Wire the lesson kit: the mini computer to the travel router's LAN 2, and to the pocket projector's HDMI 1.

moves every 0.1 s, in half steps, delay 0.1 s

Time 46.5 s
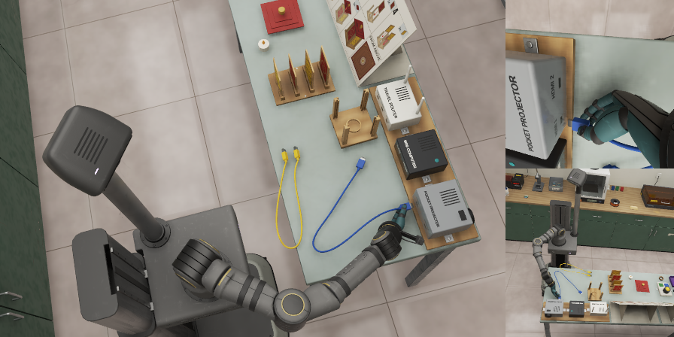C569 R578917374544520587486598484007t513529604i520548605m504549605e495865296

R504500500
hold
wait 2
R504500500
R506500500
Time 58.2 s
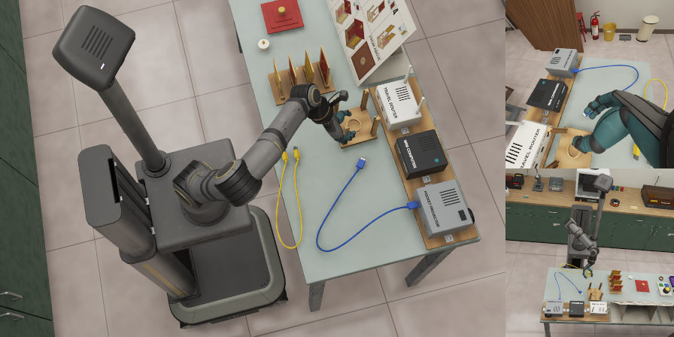C569 R539874425557566550508555417040t512513604i520566605m506566605e468810360

hold
hold
hold
hold
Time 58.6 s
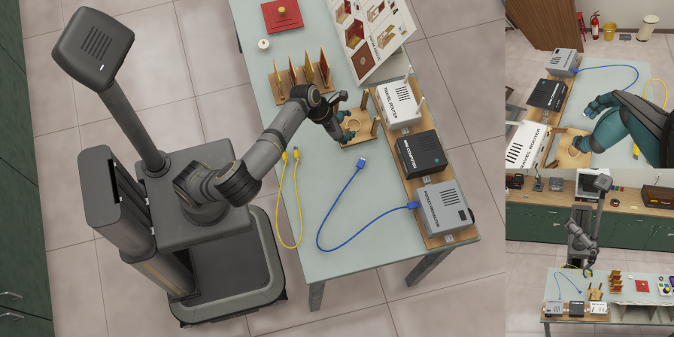C569 R539873424557566550508556417040t512513604i520566605m506566605e468810360

hold
R494504504496498498500
R483510509488496495500
R469520518478492492500
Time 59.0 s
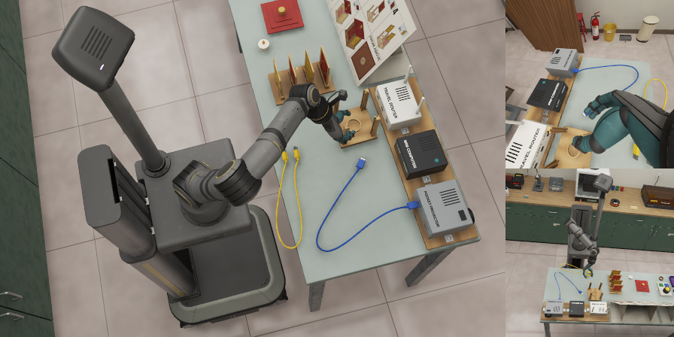C569 R539874425557566550508555417040t512513604i520566605m506566605e468810360

R456532525471488490500
R448544530461484485500
R446554528457484479500
R458564521458488475500
